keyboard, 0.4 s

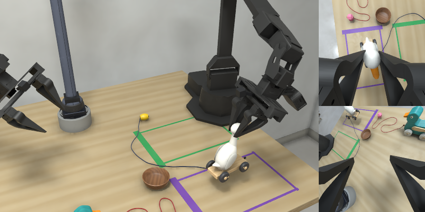R -243 408 627, 69 72 -6, -42 33 -85, 66. L 175 441 625, -45 88 -13, -27 0 96, 23. Camera 594, 0 52 86, 100 0 0

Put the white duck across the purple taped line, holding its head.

L> d19 f33 s6 x5
